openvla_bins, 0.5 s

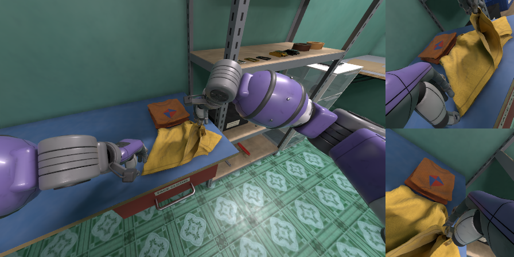R 26 -19 484, 0 75 66, -25 -64 73, 0, tips 16 51 120, 23 56 126, 3 50 123, -12 48 122. L -168 119 410, -2 72 70, -9 69 -72, 29, tips 15 -25 124, 21 -69 125, 4 -69 125, -13 -69 122. Base. Head -14 41. Camera 1192, 0 -75 -66

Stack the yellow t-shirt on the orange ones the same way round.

128 128 128 128 128 128 0 128 128 128 128 128 128 128 128 128 128 128 128 129 128 131 130 149 145 89 128 130 128 128 126 128 128 126 128 128 126 128 128 128 128 128 128
